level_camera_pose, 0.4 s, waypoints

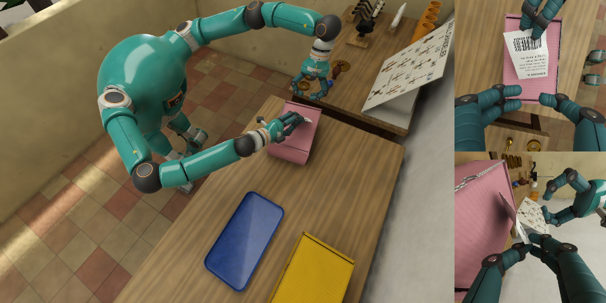R 213 626 518, 84 15 52, 8 -98 16, 0, tips 0 -5 145, 12 5 146, -12 5 145. L 256 613 617, -9 97 -22, -92 0 40, 23, tips 0 21 130, 12 -20 131, -12 -20 131. Base. Camera 785, -5 84 54, 100 6 0
R553657379584515552508402516000t500500500i500500500m500500500 L564653404491597478408500540023t500500500i500500500m500500500 B500500500

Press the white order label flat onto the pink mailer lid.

R551663380588525539513406530000t500510495i500493497m500493497 L559666396490597478408500540023
